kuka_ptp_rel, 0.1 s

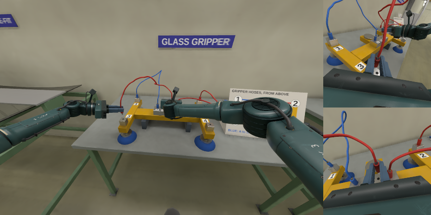R joints 93 4 -113 67 -160 58 104, 721 -6 203, 96 -3 -28, -4 -100 -1, 15. L joints 67 62 -72 76 -26 47 -82, 600 270 205, 48 -84 -27, -87 -50 0, 15. Torso joints 372. Base. Camera 119 7 523, 85 7 -52, 8 -100 0

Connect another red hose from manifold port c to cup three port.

R: PTP_REL {A1 0.14, A2 0.18, A3 0.29, A4 0.18, A5 0.10, A6 -0.08, A7 -0.41}
R: GRIP(0.0)
L: PTP_REL {A1 0.36, A2 0.12, A3 -0.11, A4 0.20, A5 -0.14, A6 -0.01, A7 0.42}
L: GRIP(0.4)
SET_torso({t1 -3.5})
